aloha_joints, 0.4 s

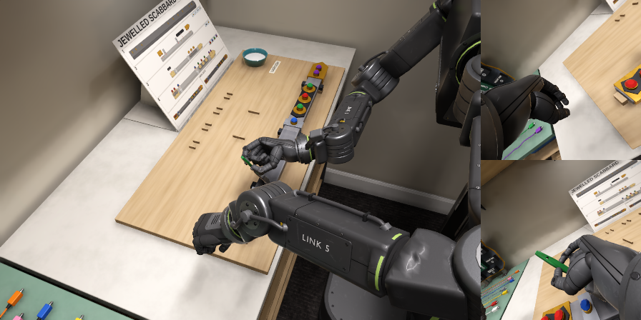R joints 33 -4 -81 90 -41 -66 153, 451 233 136, 48 83 -29, 87 -49 3, 3, tips 15 27 90, 16 48 92, 5 38 53, -8 36 47, -18 35 43. L joints 83 95 -104 116 59 -38 35, 434 431 127, 0 0 -100, -100 0 0, 4, tips 13 -31 104, 20 -48 105, 5 -48 105, -8 -34 55, -18 -33 49. Torso joints 733. Base. Camera 237 763 744, 28 -64 -71, -93 -37 -3
[1.455, 1.657, -1.823, 2.022, 1.032, -0.663, 0.620, 0.05, 0.013, -0.031, 0.104, 0.020, -0.048, 0.105, 0.005, -0.048, 0.105, -0.008, -0.034, 0.055, -0.018, -0.033, 0.049, 0.568, -0.070, -1.420, 1.569, -0.711, -1.145, 2.678, 0.04, 0.015, 0.027, 0.090, 0.016, 0.048, 0.092, 0.005, 0.038, 0.053, -0.008, 0.036, 0.047, -0.018, 0.035, 0.043, 0.733, 0.000, 0.000, 0.000]

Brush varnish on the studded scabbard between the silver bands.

[1.455, 1.656, -1.824, 2.021, 1.032, -0.663, 0.620, 0.05, 0.013, -0.031, 0.104, 0.020, -0.047, 0.105, 0.005, -0.048, 0.105, -0.008, -0.034, 0.055, -0.018, -0.033, 0.050, 0.516, 0.197, -1.262, 2.003, -0.491, -1.198, 2.358, 0.01, 0.016, 0.037, 0.085, 0.017, 0.038, 0.086, 0.005, 0.038, 0.053, -0.009, 0.036, 0.047, -0.018, 0.035, 0.042, 0.733, 0.000, 0.000, 0.000]
